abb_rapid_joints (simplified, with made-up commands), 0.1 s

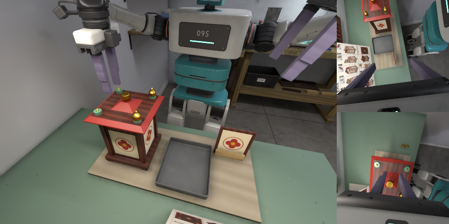R joints 115 37 -96 84 -71 102 132, 494 -205 310, -1 -1 -100, -99 -11 1, 44. L joints 131 60 -94 99 -51 103 -36, 386 245 409, 3 -31 -95, -100 -8 0, 128. Torso joints 370. Base. Camera 840 122 552, -73 -28 -62, -37 93 1
T_ROB_R: MoveAbsJ [115.2,36.5,-96.0,84.0,-70.6,101.7,131.7], v10, fine, tool0;
T_ROB_R: g_MoveTo 44.2;
T_ROB_L: MoveAbsJ [131.2,59.5,-93.8,98.5,-50.8,103.2,-36.1], v10, fine, tool0;
T_ROB_L: g_MoveTo 128.0;
Set_torso [370.0];
Set_base [0.0,0.0,0.0];

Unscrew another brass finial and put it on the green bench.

T_ROB_R: MoveAbsJ [114.7,26.0,-96.9,74.2,-69.8,100.0,148.0], v500, fine, tool0;
T_ROB_L: MoveAbsJ [131.2,59.6,-93.8,98.5,-50.7,103.2,-36.1], v10, fine, tool0;
